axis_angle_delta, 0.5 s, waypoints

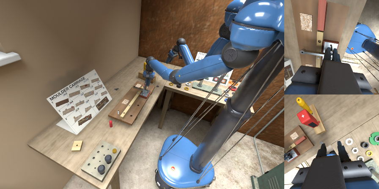R 446 -439 261, 34 -15 -93, -40 -91 0, 38. L 535 -142 136, 0 0 -100, -100 -1 0, 9. Base. Camera 233 811 814, 27 -73 -63, -91 -40 8

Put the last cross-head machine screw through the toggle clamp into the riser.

right position: -0.1 0.0 0.1
left position: 0.2 0.4 -1.0; rotation: -0.44 -0.77 0.46 0.5; gripper: 0.0
base: 0.0 0.0 0.0
